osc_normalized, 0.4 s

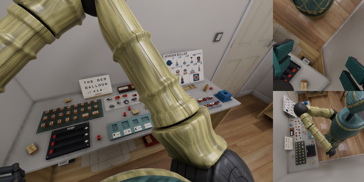R 414 204 246, 0 0 -100, -1 100 0, 100. Base. Head -40 40. Camera 114 -55 682, 59 -49 -64, -64 -77 0

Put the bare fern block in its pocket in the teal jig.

[0.491, 0.002, -0.262, 0.008, 0.001, 0.100, -0.19, 0.000, 0.000, 0.000, 0.000, 0.000]
